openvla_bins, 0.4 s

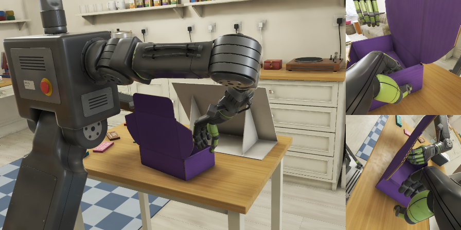R 105 102 1048, 3 93 36, -72 -23 65, 26, tips 15 26 124, 21 67 126, 3 67 125, -12 68 121, -28 70 110. L -91 139 1269, -25 93 -29, -57 10 82, 4, tips 19 -40 123, 21 -60 125, 4 -56 126, -13 -53 121, -28 -55 109. Base. Camera 1335, -8 -95 -29

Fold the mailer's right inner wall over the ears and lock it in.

128 128 129 128 128 128 69 128 128 128 128 128 128 128 128 128 128 128 128 128 128 128 128 122 127 136 127 117 0 128 130 129 128 127 129 128 127 128 129 129 127 128 128 128 128 128 128
